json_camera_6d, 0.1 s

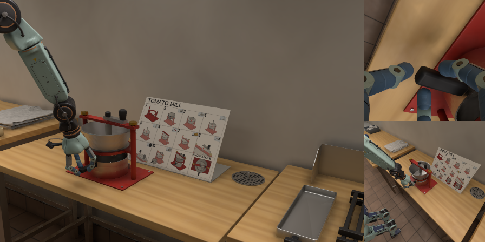R -368 177 1337, 10 87 49, 49 -47 73, 33, tips 0 -23 146, 24 14 147, -20 11 146. Base. Camera 616, 3 -96 -27
{"arm": {"position": [-0.368, 0.177, 1.337], "rotation": [-0.865, -0.163, 0.475, 0.491, -0.469, 0.734], "gripper": 0.033, "thumb": [0.000, -0.023, 0.146], "index": [0.024, 0.014, 0.147], "middle": [-0.020, 0.011, 0.146]}, "base": [0.000, 0.000, 0.000]}

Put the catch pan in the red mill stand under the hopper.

{"arm": {"position": [-0.368, 0.177, 1.337], "rotation": [-0.865, -0.163, 0.475, 0.492, -0.468, 0.734], "gripper": 0.095, "thumb": [0.000, -0.059, 0.146], "index": [0.054, 0.031, 0.147], "middle": [-0.051, 0.029, 0.146]}, "base": [0.000, 0.000, 0.000]}
